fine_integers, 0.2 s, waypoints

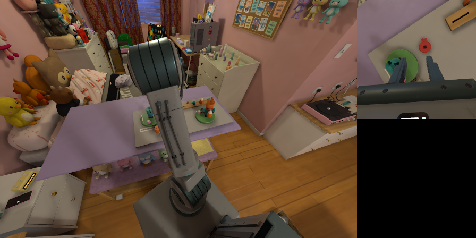R 569 -188 207, 34 -14 -93, -68 -72 -14, 39. Camera -12 103 681, 55 -40 -73, -59 -81 0
56851,-18819,20700,28527,-11655,5921,3892

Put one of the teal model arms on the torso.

56316,-24220,20446,26877,-15275,6282,3442
